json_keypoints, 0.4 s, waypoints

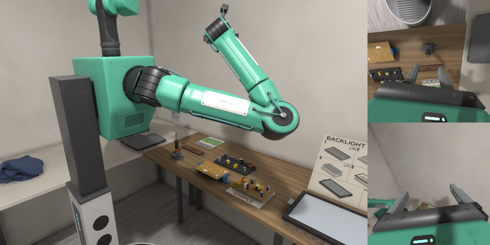R 476 -219 745, 83 55 -7, 55 -84 0, 110. L 528 184 285, 0 1 -100, 27 96 1, 50. Base. Camera -336 -841 690, 64 70 -31, 73 -68 -3
{"right": {"points": [376.3, -284.8, 753.7, 440.6, -164.7, 745.4, 512.0, -273.4, 744.9]}, "left": {"points": [528.5, 183.3, 405.4, 537.7, 217.8, 285.7, 518.8, 150.8, 285.2]}, "base": [0.0, 0.0, 0.000]}

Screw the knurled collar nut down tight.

{"done": true}
